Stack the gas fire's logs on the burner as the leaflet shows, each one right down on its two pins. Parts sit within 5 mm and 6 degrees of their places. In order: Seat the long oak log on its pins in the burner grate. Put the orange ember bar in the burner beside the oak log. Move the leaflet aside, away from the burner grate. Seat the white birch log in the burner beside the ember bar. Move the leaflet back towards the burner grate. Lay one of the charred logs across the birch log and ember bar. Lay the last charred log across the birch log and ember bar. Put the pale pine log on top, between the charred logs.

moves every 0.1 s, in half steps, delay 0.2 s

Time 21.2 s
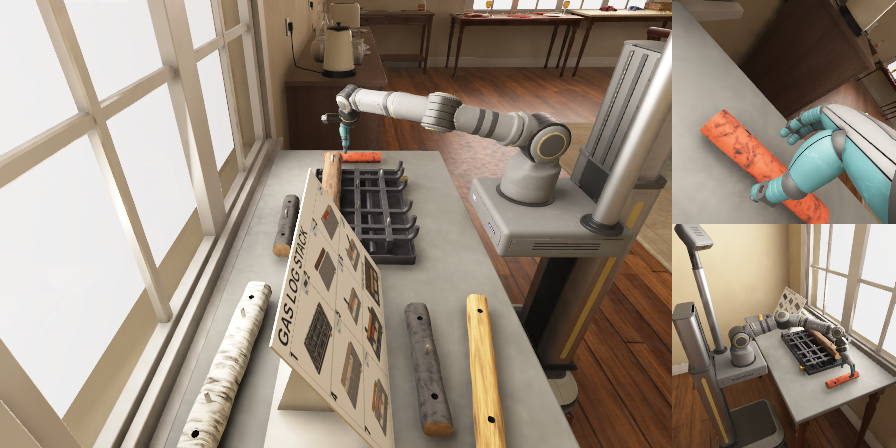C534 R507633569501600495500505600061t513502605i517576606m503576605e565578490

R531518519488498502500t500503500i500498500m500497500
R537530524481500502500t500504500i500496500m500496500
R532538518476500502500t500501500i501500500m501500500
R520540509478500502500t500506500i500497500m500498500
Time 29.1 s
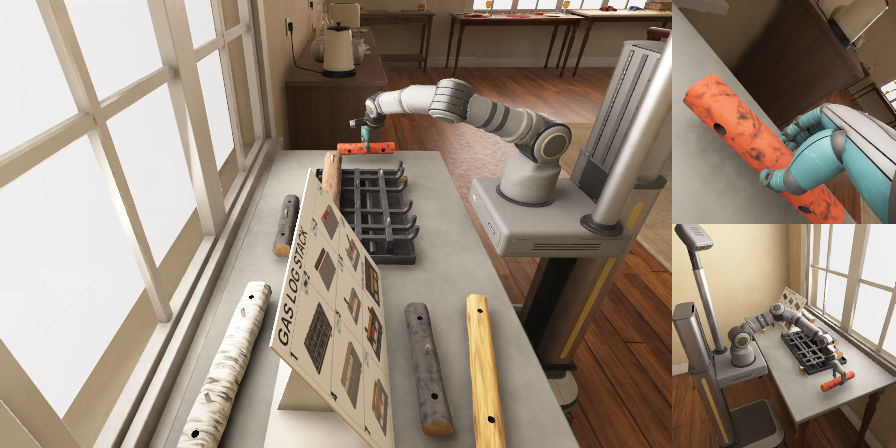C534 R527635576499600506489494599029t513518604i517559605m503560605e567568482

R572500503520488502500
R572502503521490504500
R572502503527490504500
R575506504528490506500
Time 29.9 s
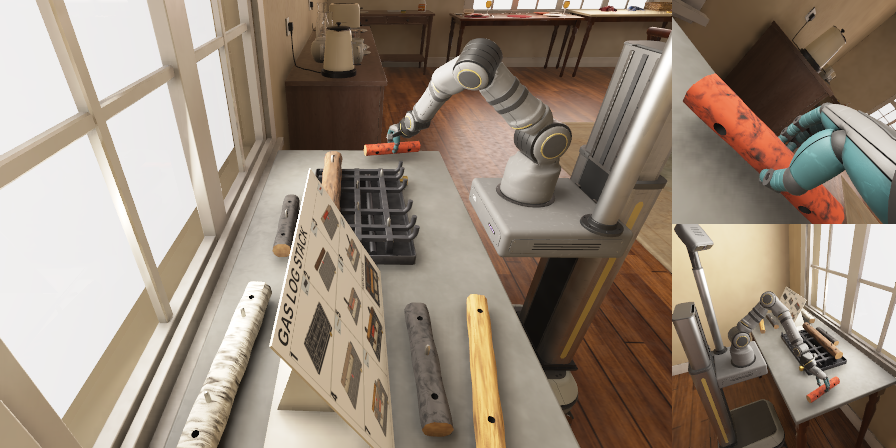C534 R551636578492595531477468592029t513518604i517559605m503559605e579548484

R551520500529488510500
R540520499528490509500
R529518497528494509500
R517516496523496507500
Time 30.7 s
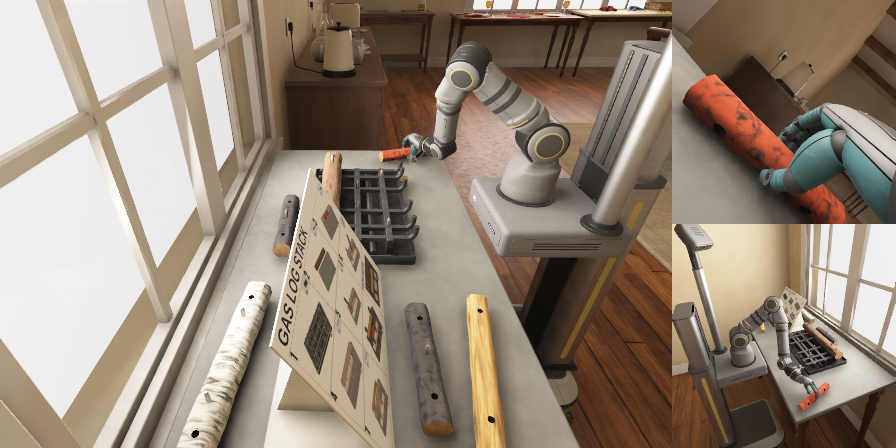C534 R563642578480581555474441577030t513518604i517559605m503559605e577552494

Rt500499500i500502500m500502500
Rt500498500m500502500
Rt500497500i500503500m500503500
R500500500t500493500i500506500m500507500
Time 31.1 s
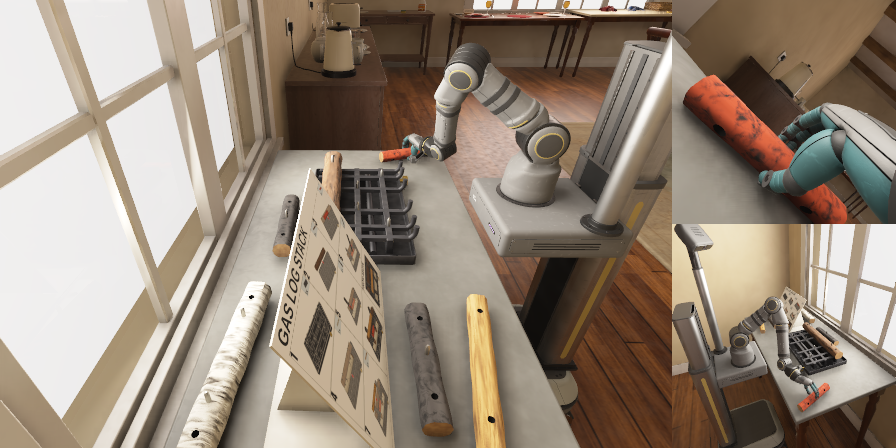C534 R563642578480581555474441577034t513515604i517562605m503562605e577552494

Rt500492500
Rt500492500i500504500
Rt500492500
Rt500492500
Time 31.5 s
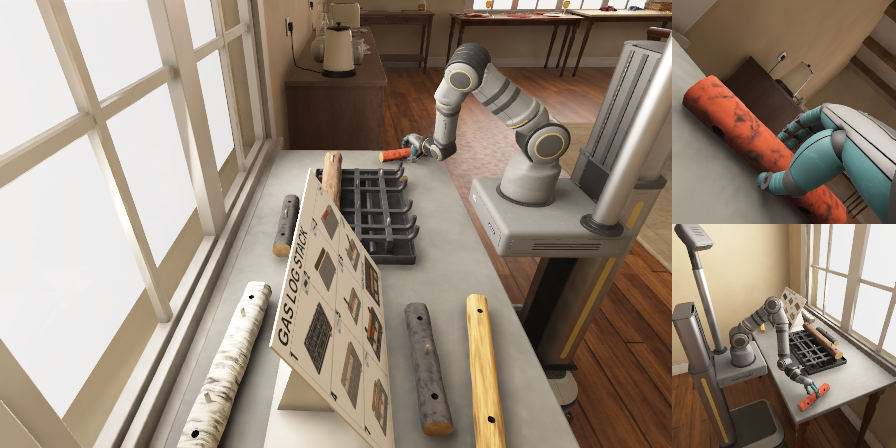C534 R563642579480581555474441577041t513514604i517567605m503568605e577552494

Rt500491500
R500500500493500498500t500487500i500505500m501504500
R497498500478500492500t500485499
R498496501464500488500t500484499
R497496503456500484500t500485499m500502500
R497496505453500484500t500488499
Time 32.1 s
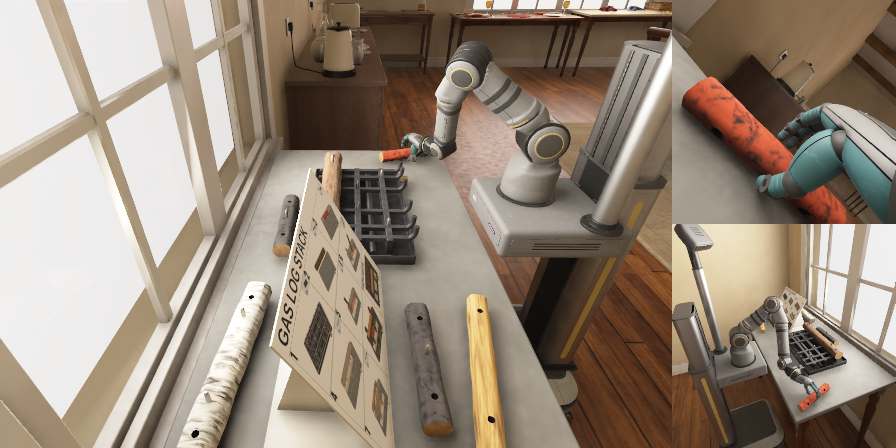C534 R563642578481583553473444579049t513510604i517571605m504571605e579550494

R496496508452498482500
R496494511452500482500t500503500
R499496511452500482500t500509501
R499498511453500484500t500509501
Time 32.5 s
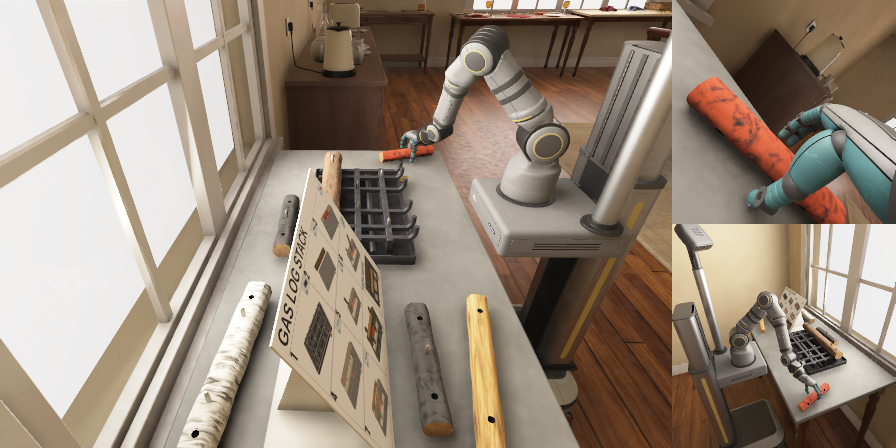C534 R562642578489595530469469590064t513496603i517572605m504573605e587542497

R498500510455500485500
R498502510460500486500
R498504507467500488500
R498504504475500492500t500501500
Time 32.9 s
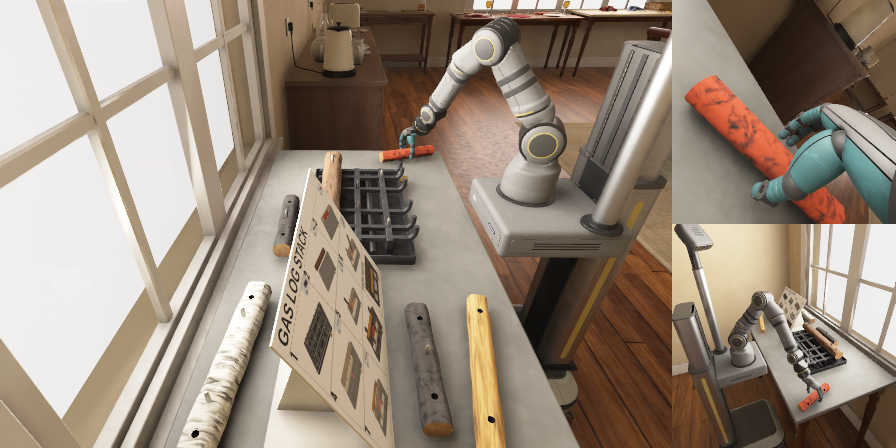C534 R563642579499600503468496595056t513504604i517573605m504573605e595539504

hold
hold
hold
hold
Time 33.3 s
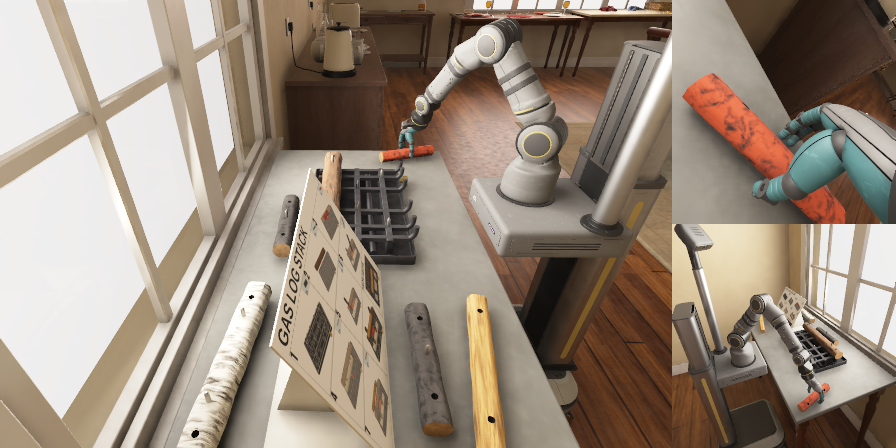C534 R562642580504599487468513594055t513506604i517573605m504573605e598540510

R498500501500502500500t500503500i500497500m500497500
R497500503502504499500t500504500i500498500m500499500
Rt500509500i500495500m500497500
Rt500504500m500496500
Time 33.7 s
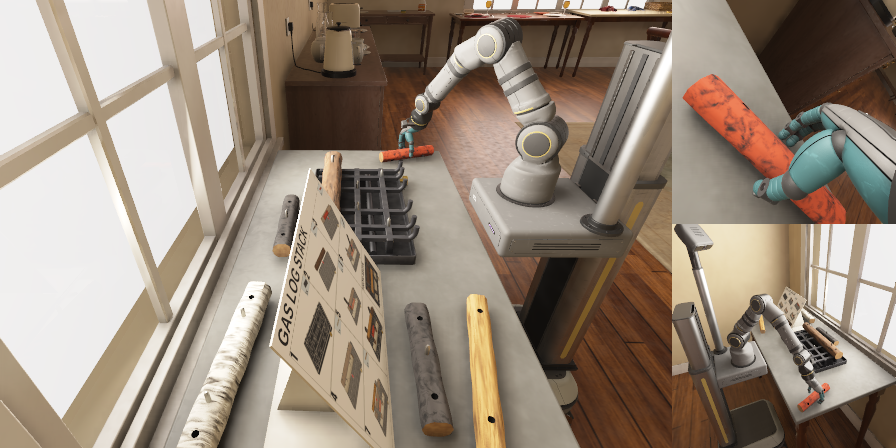C534 R562642580504599487468514594052t513507604i517571605m504572605e598540510

R498498501500502500500t500504500i500495500m500495500
Rt500504500i500495500m500495500
Ri500495500m500495500
R500500500t500499500i500495500m500495500
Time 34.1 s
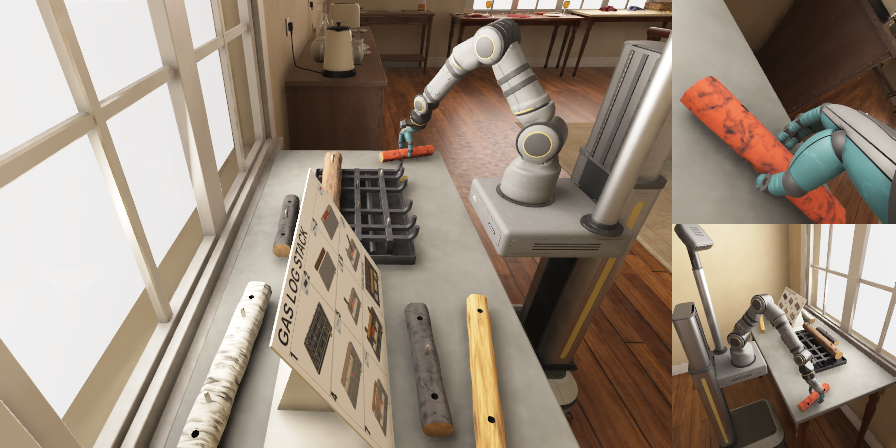C534 R562642580504599487470514594042t513512604i517566605m504567605e597540510

Ri500495500m500495500
Ri501500500m500495500
Rm500495500
Rt500501500i500499500m499500500
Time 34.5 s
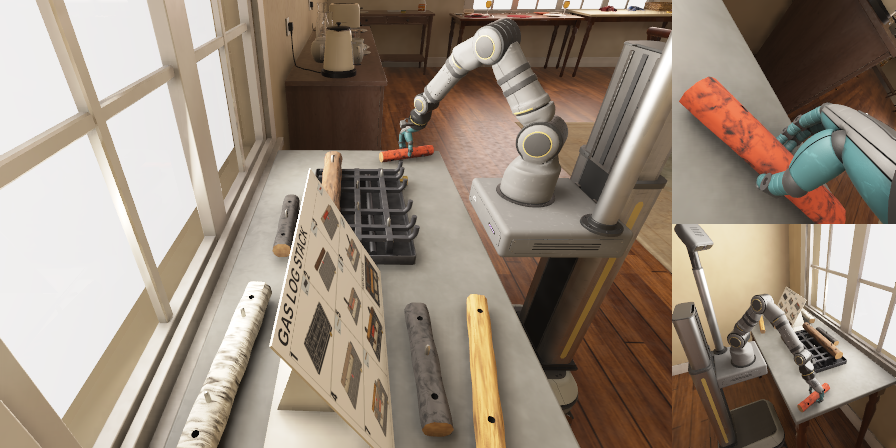C534 R562642580504599487470514595037t513512604i517561605m504561605e597540510

Rt500508499i500494499m500499499
Rt501515498i499490498m500498499
Rt501518497i500489497m500495498
R500498500501500502500
R500494500507500502500t501517497i500489497m500494498
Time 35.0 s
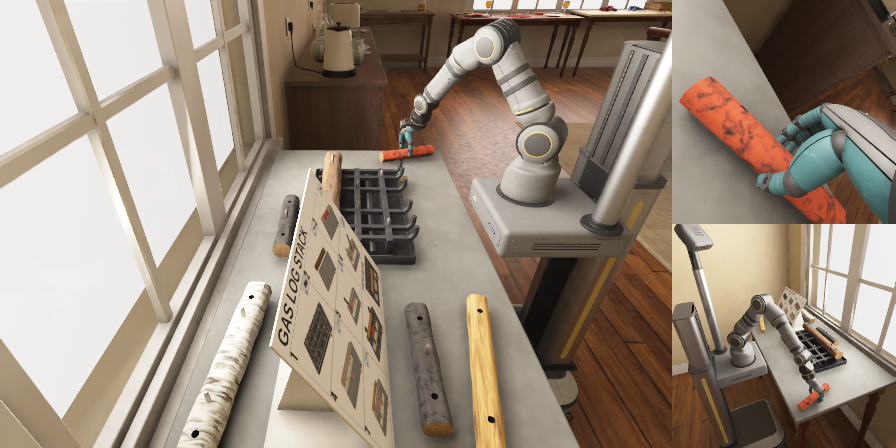C534 R562642580504599487470514595034t513514604i518560605m503560605e597540510

R500488497517500505500
R501488494529500507500i499489498
R501490492538500513500
R500494490545500515500
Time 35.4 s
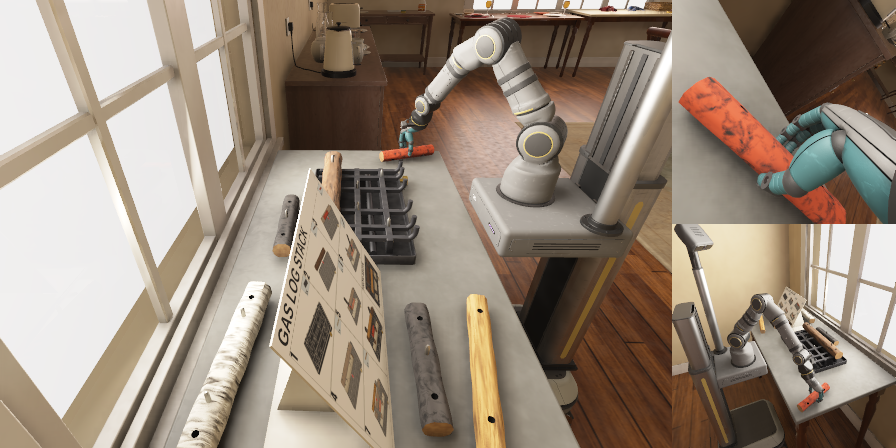C534 R562641580503600492470508595033t513514604i518559605m503560605e597540508

R502498490548500515500
R501500492549500517500
R502504493548500515500
R502508493547500514500
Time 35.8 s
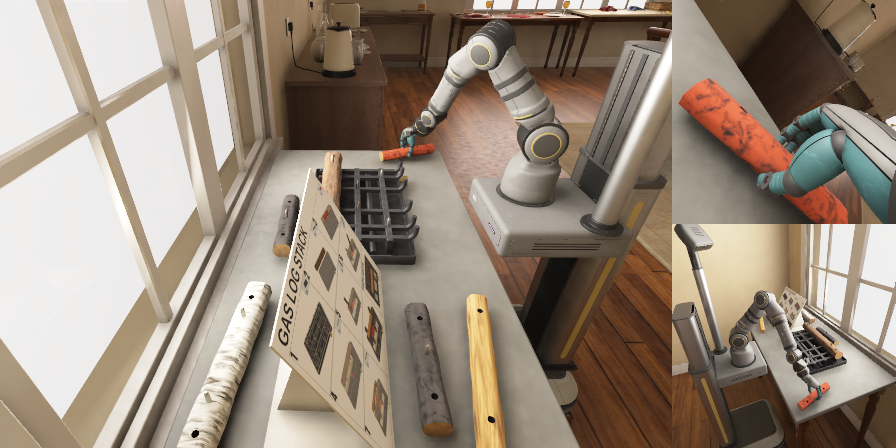C534 R562641579495598517471483594033t513514604i518559605m503560605e590540498

R502512493543500512500
R502510496530500509500
R502508499t501513498i500492498m500496499
Rt500504500i500497500m500499500
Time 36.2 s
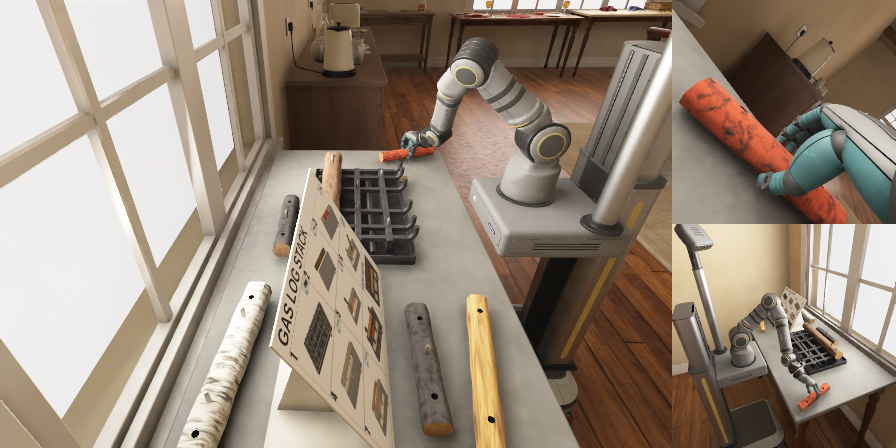C534 R562642579487590541473457586033t513514604i518559605m503560605e579548490

Rt500499500i500501500m500501500
Rt500499500i500501500m500501500
Rt500498500i500502500m500502500
Rt500497500i500502500m500502500
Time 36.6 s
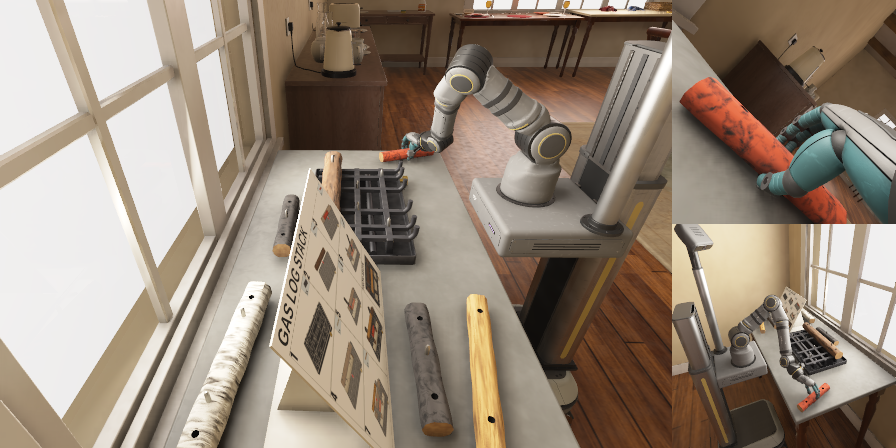C534 R563642579485588545474452584036t513512605i518561606m503561605e576552489

Rt500494500i500507500m500507500
Rt500493500i500507500
Rt500493500
Rt500492500
R499504498496500498500t500491500i500502500m500502501
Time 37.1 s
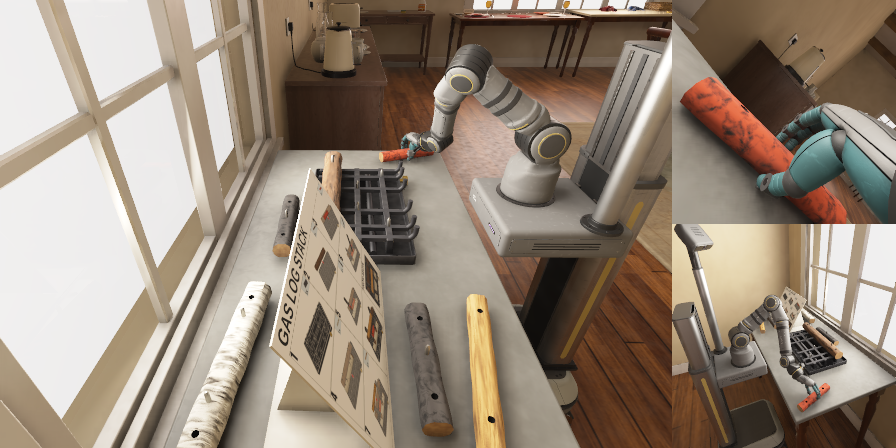C534 R563642579485588545474452584044t513512604i518568606m503568605e576552489

R497502497485500494500t500487499i500504499m500504500
R498500494471500490500t500486499
R495500497459500487500t500486499i500502500
R493502501455500485500t500488499
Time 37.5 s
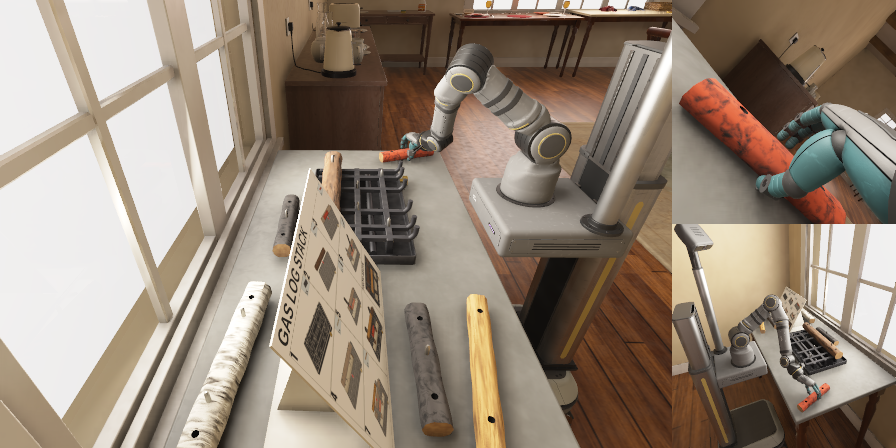C534 R562642579486589544474454585048t513510604i518570606m503570606e577551489

R492504506455500485500
R492504506457500485500t500501500
R492502506462498487500t500508501
R494502505467498491500t500509501
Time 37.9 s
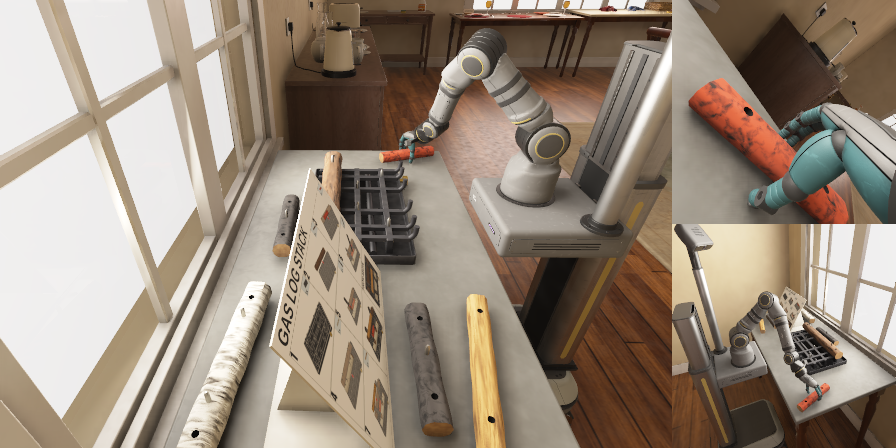C534 R562643578494598518471481594064t513496603i518572605m503572605e587543497

R495500504479500494500
R497500503489500496500
hold
Rt500501500
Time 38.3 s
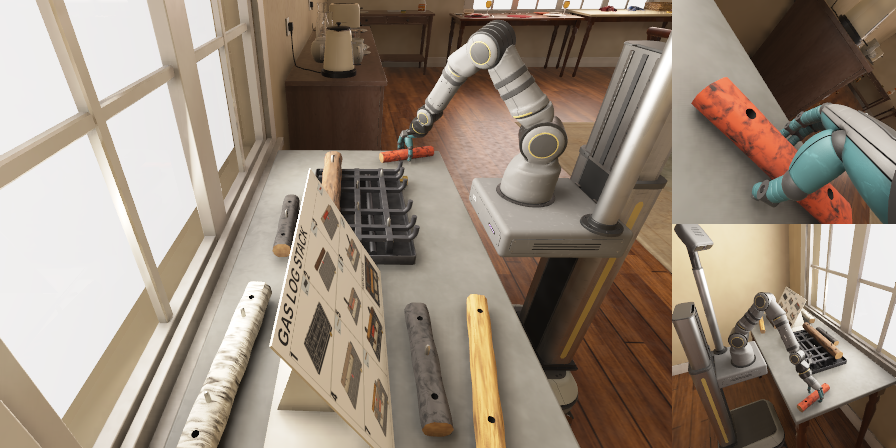C534 R561644578500600501470499595055t513505604i518572606m503573605e592541503

hold
hold
R508498504498502501500
R515498509t500503500i500498500m500497500
R515498509t500505500i500496500m500495500
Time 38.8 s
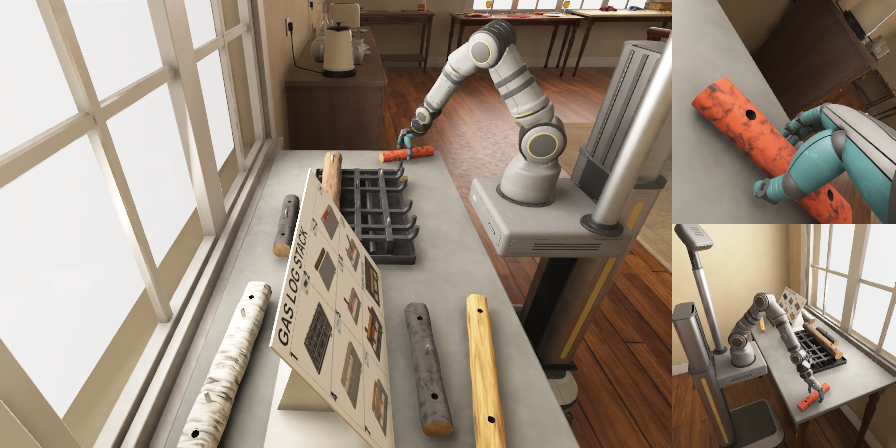C534 R561644578500600501470500595054t513506604i518572606m503573605e592541504

Rt500505500i500496500
Rt500505500i500495500m500495500
Rt500504500i500495500m500495500
Rt500504500i500495500m500495500
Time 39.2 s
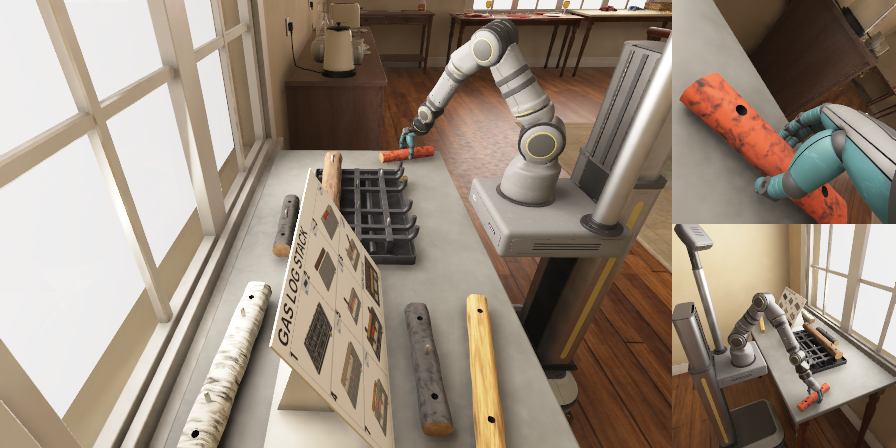C534 R563644579500600500471500596046t513510604i518569606m503568605e594540505

Rt500504500i500495500m500495500
Rt500499500i500494500m500495500
Ri500494500m501500500
Rt500504500i500498500m501500500
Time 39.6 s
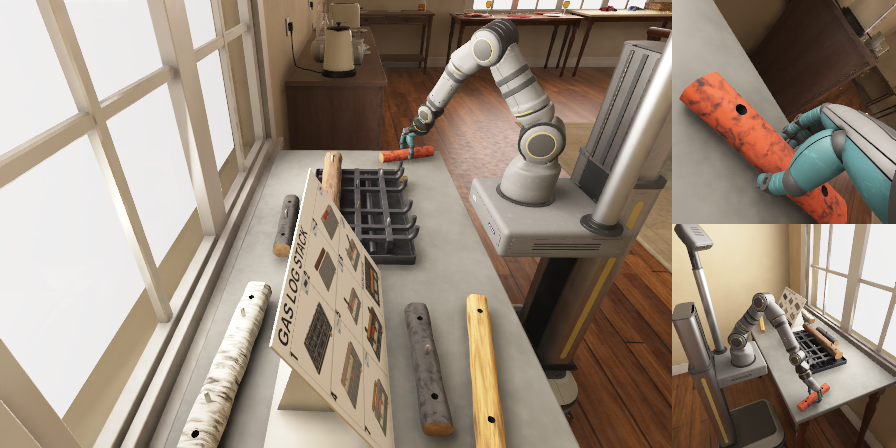C534 R563644579500600500471500596038t513514604i518563606m503563605e594540505

Rt501513498i500496499m500498499
Rt501520497i500492498m500495499
R499498498
R492490496i499488497m500493498
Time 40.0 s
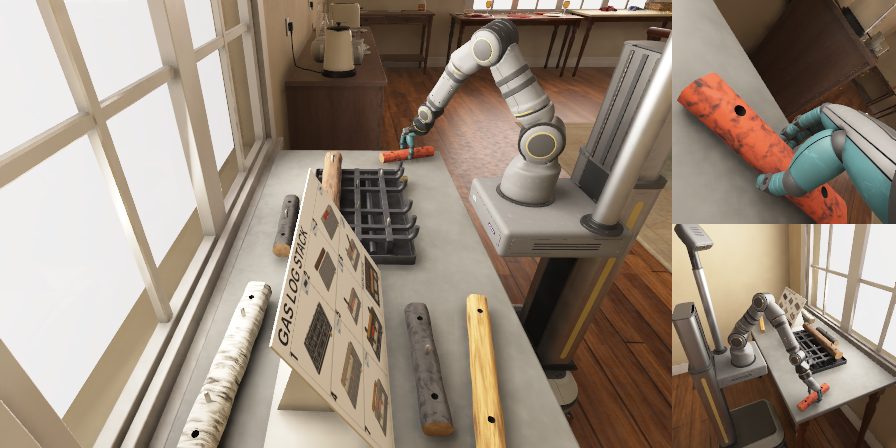C534 R563644579500600500471500596036t513513605i518561606m504562605e594540505

R485478491500498500500
R485454491t501517496
R488430489500496500500
R486406480500492500500
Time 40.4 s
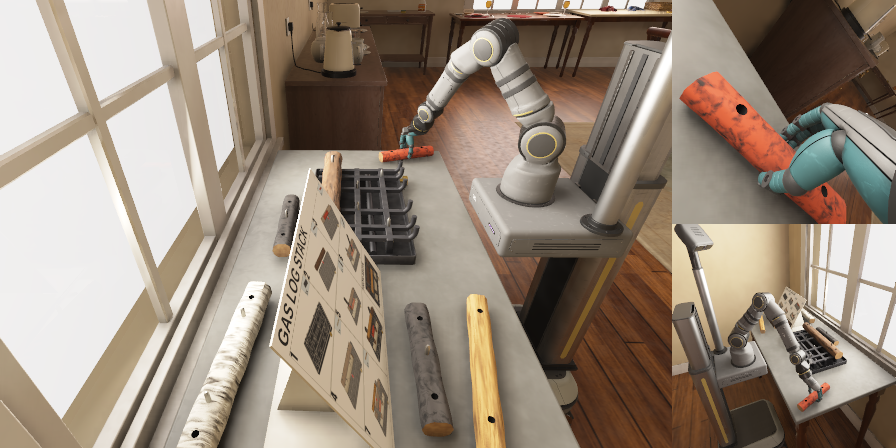C534 R562643579500600500470500596034t513515605i517561605m503562605e594540504

R481390464500488500500
R467394437500478500500
R455408413500470500500
R446434392500460500500
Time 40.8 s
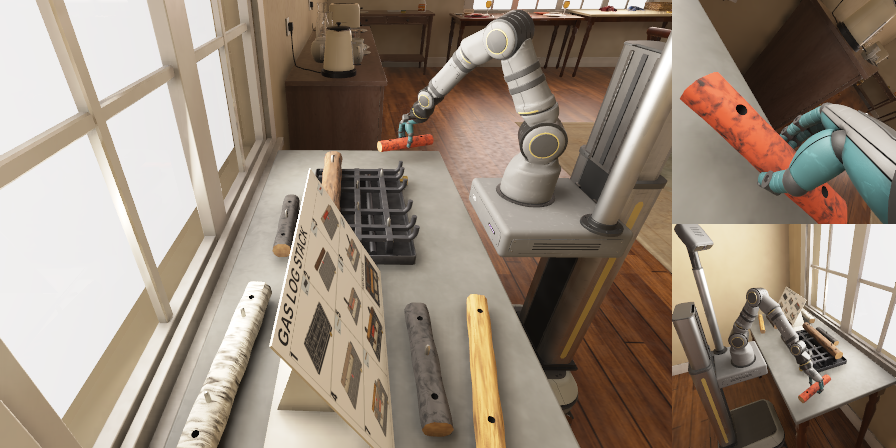C534 R560629576500600500467500594034t513515604i517561605m503562605e600534498

R440456381500456500500
R438474375500452500500
R435482375499452498500
R436488377500450500500
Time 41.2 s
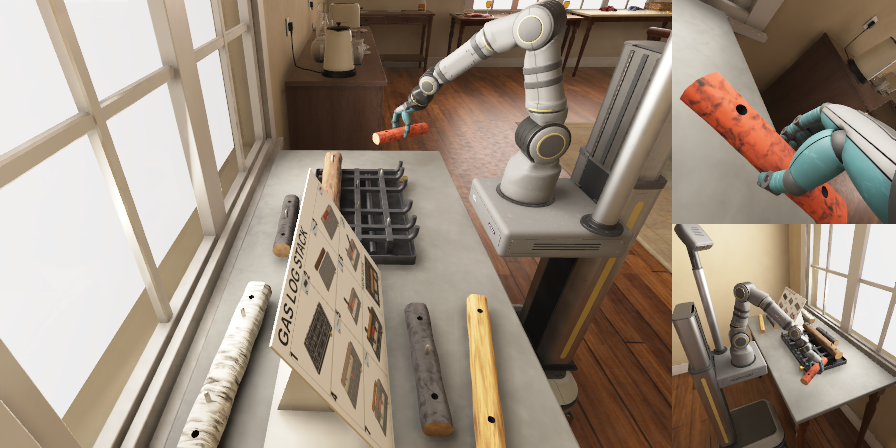C534 R552617560499600500449499586034t513515604i517561605m503562605e613528490

R438490378500450500500
R439494380500450500500
R439494380498450501500
R439496380497452500500
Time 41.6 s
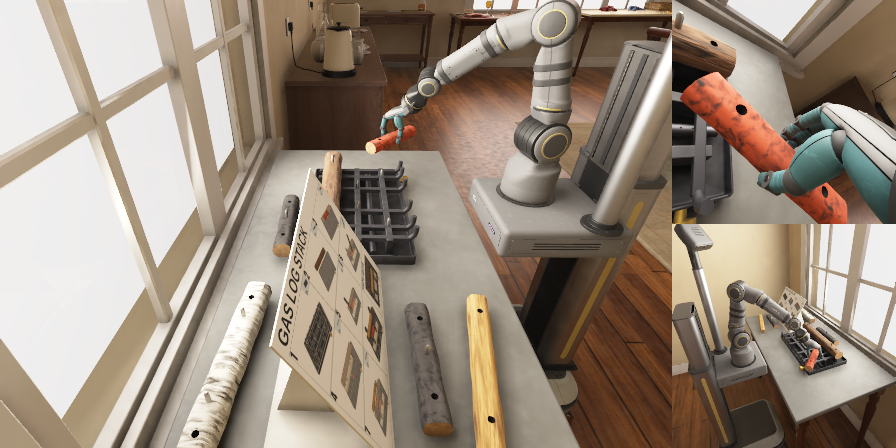C534 R541614540500600501427499569034t513515604i517561605m503562605e619527488

R438496378498452501500
R438498375500450500500
R437498374500450500500
R435498372500452500500
